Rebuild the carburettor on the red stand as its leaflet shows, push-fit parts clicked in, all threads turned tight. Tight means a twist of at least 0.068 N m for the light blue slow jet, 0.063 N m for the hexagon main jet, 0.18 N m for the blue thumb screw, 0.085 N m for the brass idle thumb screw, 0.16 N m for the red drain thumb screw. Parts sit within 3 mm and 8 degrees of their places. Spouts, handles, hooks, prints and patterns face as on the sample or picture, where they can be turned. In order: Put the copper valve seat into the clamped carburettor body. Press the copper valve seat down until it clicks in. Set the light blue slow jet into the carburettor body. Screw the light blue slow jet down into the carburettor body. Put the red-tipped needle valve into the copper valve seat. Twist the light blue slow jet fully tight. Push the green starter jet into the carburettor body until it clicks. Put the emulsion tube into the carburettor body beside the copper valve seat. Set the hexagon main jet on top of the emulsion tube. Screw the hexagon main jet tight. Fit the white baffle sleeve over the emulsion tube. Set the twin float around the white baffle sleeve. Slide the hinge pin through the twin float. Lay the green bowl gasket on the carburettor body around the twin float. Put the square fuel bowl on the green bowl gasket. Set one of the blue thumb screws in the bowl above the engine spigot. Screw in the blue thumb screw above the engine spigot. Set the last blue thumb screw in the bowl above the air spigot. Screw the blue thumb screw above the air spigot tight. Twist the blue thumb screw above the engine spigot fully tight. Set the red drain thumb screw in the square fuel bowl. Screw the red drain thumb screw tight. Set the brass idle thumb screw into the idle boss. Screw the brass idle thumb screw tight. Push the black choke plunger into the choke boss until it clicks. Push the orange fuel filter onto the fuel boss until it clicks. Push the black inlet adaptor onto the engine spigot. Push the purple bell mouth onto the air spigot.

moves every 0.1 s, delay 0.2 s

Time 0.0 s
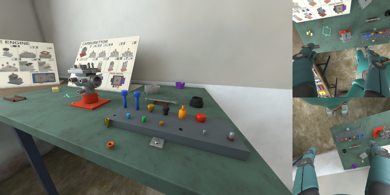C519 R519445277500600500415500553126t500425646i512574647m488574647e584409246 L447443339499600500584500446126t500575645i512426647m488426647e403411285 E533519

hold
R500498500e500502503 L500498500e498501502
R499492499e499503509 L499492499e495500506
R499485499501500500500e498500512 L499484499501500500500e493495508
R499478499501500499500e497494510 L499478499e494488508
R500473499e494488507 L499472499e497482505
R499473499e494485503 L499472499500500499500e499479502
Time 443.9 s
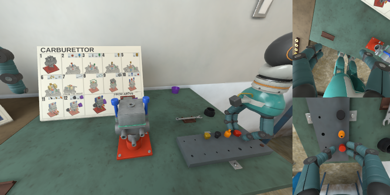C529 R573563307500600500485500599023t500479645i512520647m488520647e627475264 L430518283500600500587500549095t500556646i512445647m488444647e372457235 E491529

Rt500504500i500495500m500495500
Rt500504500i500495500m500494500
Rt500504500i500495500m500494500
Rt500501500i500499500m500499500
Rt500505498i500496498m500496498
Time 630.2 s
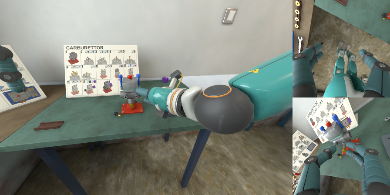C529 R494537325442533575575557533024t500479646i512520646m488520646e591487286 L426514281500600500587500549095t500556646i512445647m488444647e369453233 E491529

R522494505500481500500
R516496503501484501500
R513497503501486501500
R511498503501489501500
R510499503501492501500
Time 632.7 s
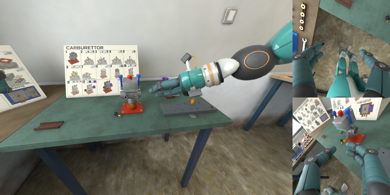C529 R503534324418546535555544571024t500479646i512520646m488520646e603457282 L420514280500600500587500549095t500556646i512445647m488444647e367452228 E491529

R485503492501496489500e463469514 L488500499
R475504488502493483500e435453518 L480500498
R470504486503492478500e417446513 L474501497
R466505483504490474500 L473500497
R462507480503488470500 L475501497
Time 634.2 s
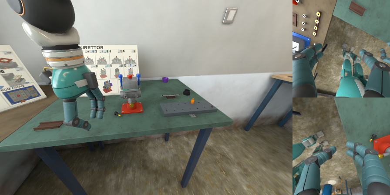C529 R457544299503600504512495599024t500479646i512520646m488520646e506434271 L401514278500600500587500549095t500556646i512445647m488444647e363449214 E491529

R500500500500500500500
hold
hold
B507500500
B520500500
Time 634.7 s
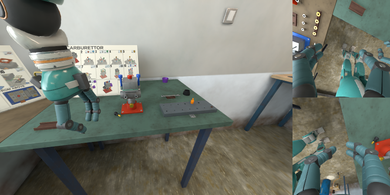C529 R455545297507600503508497600024t500479646i512520646m488520646e504439272 L401514278500600500587500549095t500556646i512445647m488444647e363449214 E491529

B535500500
R500503505 B546500500
B548500500
B540500500
B525500500
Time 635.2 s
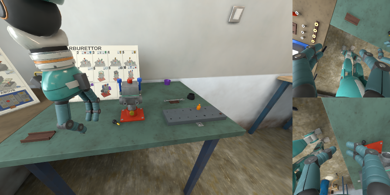C527 R460543303507600503510497599024t500479646i512520646m488520646e508437274 L406512284500600500588500548095t500556646i512445647m488444647e367447218 E491529

hold
hold
hold
hold
hold
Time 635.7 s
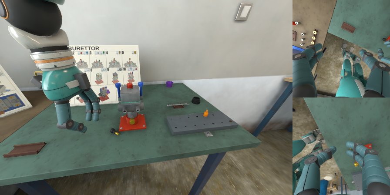C528 R463544298507600503509497600024t500479646i512520646m488520646e512438272 L410513278500600500587500549095t500556646i512445647m488444647e371449215 E491529

hold
hold
hold
hold
hold
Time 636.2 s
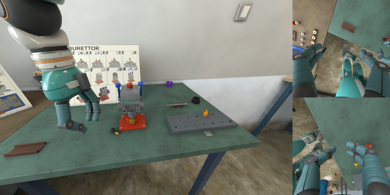C528 R463544298507600503509497600024t500479646i512520646m488520646e512438272 L409513278500600500587500549095t500556646i512445647m488444647e371449215 E491529

R502506505e504506506
R505511509e507513511
R507514511e507515511
R506512511e507514510
R506514510e508516511
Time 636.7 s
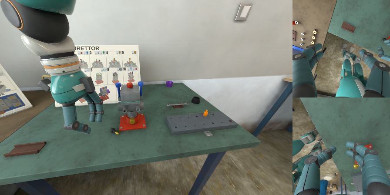C528 R465547301507600503509497600024t500479646i512520646m488520646e513441275 L409513278500600500587500549095t500556646i512445647m488444647e371449215 E491529

R505513511500500500500e506515509
R506513511
R506512510
R503507506
hold
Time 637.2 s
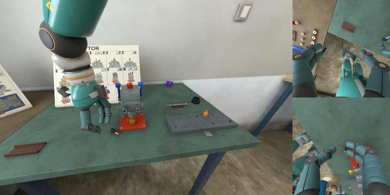C528 R468555306507600502509497600024t500479646i512520646m488520646e517449279 L409513278500600500587500549095t500556646i512445647m488444647e371449215 E491529

R500501499e502503502
Re503502503
hold
hold
hold
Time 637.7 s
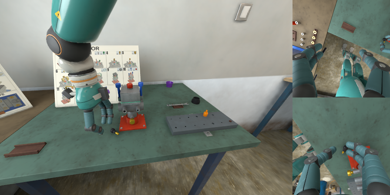C528 R468556307507600502509497600024t500479646i512520646m488520646e518452281 L409514278500600500587500549095t500556646i512445647m488444647e371449215 E491529

hold
R503503502499501501500
R505505504498502501500
R506506505498502501500
R506507505499502502500
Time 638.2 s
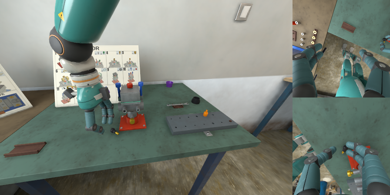C528 R469557308506600502510498599024t500479646i512520646m488520646e519452281 L409513278500600500587500549095t500556646i512445647m488444647e371449215 E491529

R505507505500502502500
R504506504
R503506503499501500500
R502506503
R501504503500500500500
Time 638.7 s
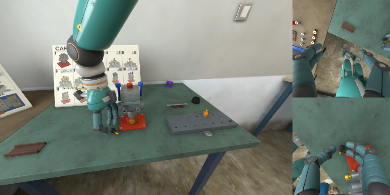C528 R471560310504600499513500599024t500479646i512520646m488520646e522455284 L409513278500600500587500549095t500556646i512445647m488444647e371449215 E491529

hold
hold
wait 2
R500501500
R500502500
R501503500
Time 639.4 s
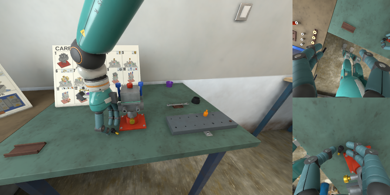C528 R472561311504600500513500599024t500479646i512520646m488520646e522456284 L409513278500600500587500549095t500556646i512445647m488444647e371449215 E491529

R501503500
R500503500500499500500
R500503500
R500503500
R500502500
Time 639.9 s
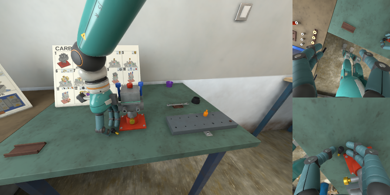C528 R472563311504600500512500599024t500479646i512520646m488520646e521457284 L409513278500600500587500549095t500556646i512445647m488444647e371449215 E491529

R500502500
R500503500
R500503500
R500500500
hold
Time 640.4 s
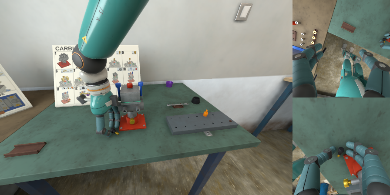C528 R472564311504600500512500599024t500479646i512520646m488520646e521458284 L409513278500600500587500549095t500556646i512445647m488444647e371449215 E491529

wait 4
Rt500504500i500497500m500497500
Rt500506500i500495500m500495500
hold
Rt500506500i500495500m500495500
Rt500506500i500495500m500495500
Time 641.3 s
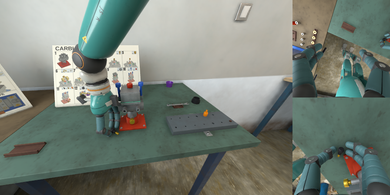C528 R472564311504600500512500599019t500482646i512518646m488518646e521458284 L409513278500600500587500549095t500556646i512445647m488444647e371449215 E491529

Rt500506500i500495500m500495500
R500501500t500500499i500495500m500500499
Ri500495500m500500499
Rt500499499i500495500
Ri500495500
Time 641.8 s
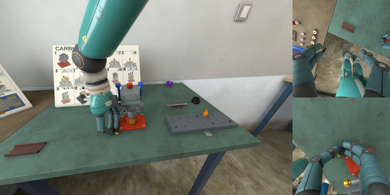C528 R472564311504600499512500599009t500487646i512511647m488515647e521458284 L409513278500600500587500549095t500556646i512445647m488444647e371449215 E491529

Rt500502500i500499500
Rt500507497i500498498m500495498
Rt500512495i500495497m500491497
Rt500512494i500493496m500490496
Rt500510496m500489496
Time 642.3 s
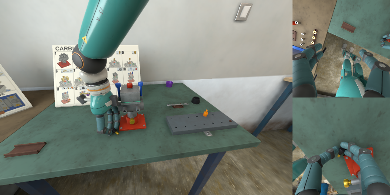C528 R472564311504600500512500599007t500487645i512506646m488515646e521458284 L409513278500600500587500549095t500556646i512445647m488444647e371449215 E491529

Rm500488496
Rt500508497
hold
Ri500498500m500487495
hold
R500497499
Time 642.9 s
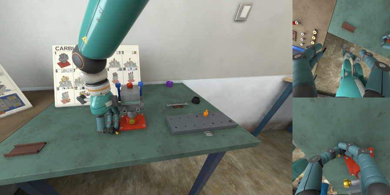C528 R472564311504600500512500599001t500490644i512501643m488515647e521458284 L409513278500600500587500549095t500556646i512445647m488444647e371449215 E491529

R499494497
R498491496
R497490495
R496489493
R495489492
R495489491
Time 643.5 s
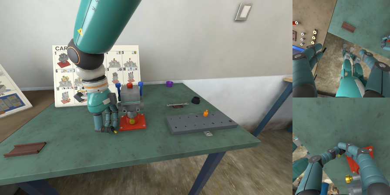C528 R471560309504600500512500599001t500490644i512500643m488515647e521454283 L409513278500600500587500549095t500556646i512445647m488444647e371449215 E491529

R496489492
R498493495
R499497498
Rt500508497i500498499m500486495
hold
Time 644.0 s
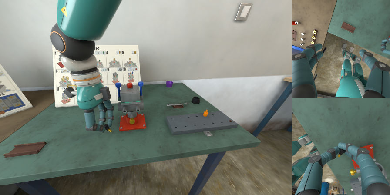C528 R469555305504600500512500599001t500490644i512500643m488515647e520450282 L409513278500600500587500549095t500556646i512445647m488444647e371449215 E491529

hold
R504488487501512501500
R508476475502525501500
R510474475503533501500e496454481
R510481479502537501500e493463479
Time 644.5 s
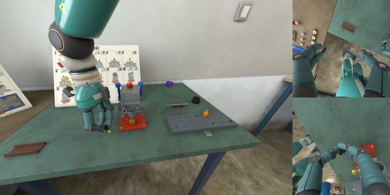C528 R469553303504600500519500598001t500489644i512500643m488515647e521446282 L409513278500600500587500549095t500556646i512445647m488444647e371449215 E491529

R508487486502540501500
R507491492502542502500
R507494494502542502500
R506494495502541502500
R506495496503542503500
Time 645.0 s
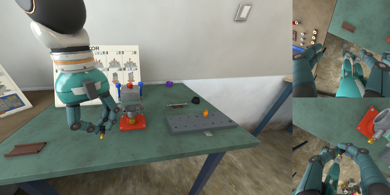C528 R474544294502600503578496563001t500489644i512500643m488515647e517428272 L409513278500600500587500549095t500556646i512445647m488444647e371449215 E491529

R506496497503542503500
R506497497502541503500e488491480
R506497498502542504500
R506497498502541504500
R506498498502541504500
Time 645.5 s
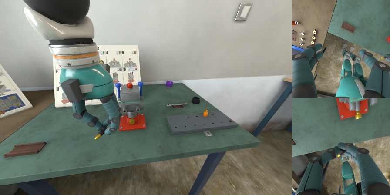C528 R478541292501600507599499489001t500489644i512500643m488515647e512421262 L409513278500600500587500549095t500556646i512445647m488444647e371449215 E491529

R506498499502541504500
R506498500502541505500
R506499500502541506500e497497493
R507499501501542506500e500498498
R507500502501541506500e503498502
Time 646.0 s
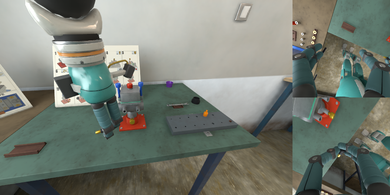C528 R481540291500599511563508423001t500489644i512500643m488515647e507419254 L409514278500600500587500549095t500556646i512445647m488444647e371449215 E491529

R506499504501541506500e506497505
R506503504501541506500e505501508
R507505507501542507500m500486494e506502510
R507505510501541507500e508503513
R508506513501541507500e511504517
